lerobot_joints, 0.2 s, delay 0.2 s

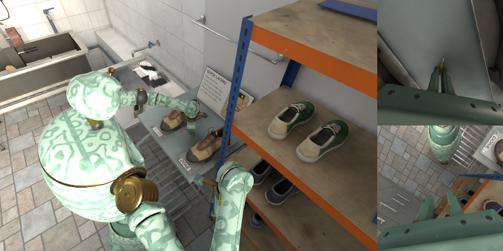R joints 124 96 -91 132 -126 151 -154, 236 -423 288, -12 12 -99, 71 71 0, 34. L joints 68 18 -78 70 96 -99 -138, 516 79 4, 0 0 -100, -63 -78 0, 7. Torso joints 337. Base. Camera 29 -574 974, 39 54 -74, 80 -60 -2
{"right_j1.pos": 124.3, "right_j2.pos": 95.9, "right_j3.pos": -90.8, "right_j4.pos": 132.3, "right_j5.pos": -126.3, "right_j6.pos": 151.0, "right_j7.pos": -154.4, "right_grip.pos": 31, "left_j1.pos": 67.8, "left_j2.pos": 18.2, "left_j3.pos": -77.7, "left_j4.pos": 70.2, "left_j5.pos": 95.7, "left_j6.pos": -99.3, "left_j7.pos": -138.2, "left_grip.pos": 6, "t1.pos": 336.8, "forward.pos": 0.0, "left.pos": 0.0, "turn_left.pos": 0.0}

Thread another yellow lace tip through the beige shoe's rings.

{"right_j1.pos": 124.4, "right_j2.pos": 95.9, "right_j3.pos": -90.9, "right_j4.pos": 132.2, "right_j5.pos": -125.8, "right_j6.pos": 150.6, "right_j7.pos": -154.1, "right_grip.pos": 31, "left_j1.pos": 70.3, "left_j2.pos": 19.7, "left_j3.pos": -77.3, "left_j4.pos": 74.0, "left_j5.pos": 99.5, "left_j6.pos": -103.1, "left_j7.pos": -134.5, "left_grip.pos": 0, "t1.pos": 336.8, "forward.pos": 0.0, "left.pos": 0.1, "turn_left.pos": 0.0}
